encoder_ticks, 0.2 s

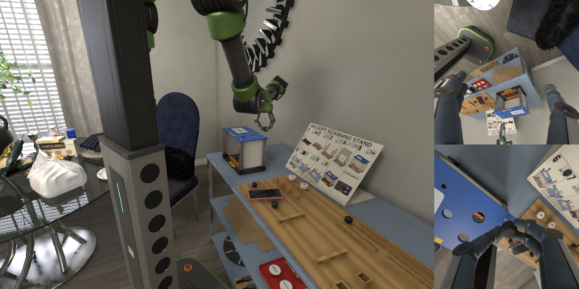R joints -13 29 73 37 -103 92, 605 -43 263, 2 -6 -100, 33 -94 7, 14, tips 0 -14 145, 12 19 146, -12 17 146. L joints 81 8 123 45 -109 159, 242 562 392, 16 -29 -94, 88 48 0, 126, tips 0 75 145, 12 -74 147, -12 -74 147. Torso joints 831. Base. Camera -368 -670 582, 65 67 -34, 71 -70 -2
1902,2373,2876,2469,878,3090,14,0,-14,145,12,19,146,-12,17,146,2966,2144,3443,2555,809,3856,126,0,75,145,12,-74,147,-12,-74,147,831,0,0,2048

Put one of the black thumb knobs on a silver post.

1899,2365,2861,2464,901,3076,0,0,8,134,12,-3,137,-12,-3,137,2966,2144,3443,2555,809,3856,126,0,75,145,12,-74,147,-12,-74,147,831,0,0,2048
